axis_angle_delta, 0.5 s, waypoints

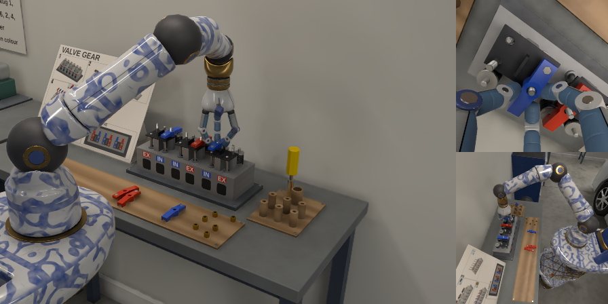R 578 -84 135, -2 -3 -100, -7 100 -3, 20, tips 0 -22 147, 16 9 146, -11 7 146. Base. Camera -567 -798 737, 78 46 -43, 52 -85 4

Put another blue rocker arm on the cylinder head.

position: 0.0 0.0 -0.6; rotation: -0.08 -0.91 0.42 0.1; gripper: 2.1; thumb: 0.0 -0.1 0.0; index: 0.1 0.1 0.0; middle: -0.1 0.0 0.0
base: 0.0 0.0 0.0
